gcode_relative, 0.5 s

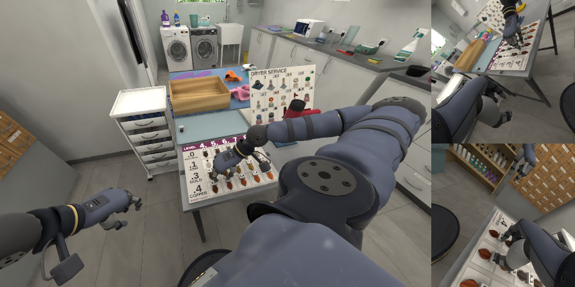R 305 -277 42, 2 4 -100, 48 88 5, 18, tips 15 24 124, 15 71 126, 7 43 74, -10 40 66, -21 39 60. L 374 29 110, 2 -4 -100, -31 95 -5, 18, tips 15 -23 124, 15 -70 125, 6 -44 75, -10 -40 66, -22 -39 59. Base. Head -43 46. Camera 109 -55 548, 51 -47 -72, -68 -73 0

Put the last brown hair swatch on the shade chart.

T1 G91 G1 X18.1 Y-3.7 Z21.0 A-0.5 B-1.1 C-0.5 S18.9
T2 G91 G1 X0.0 Y0.0 Z0.0 A0.0 B0.0 C0.0 S18.1
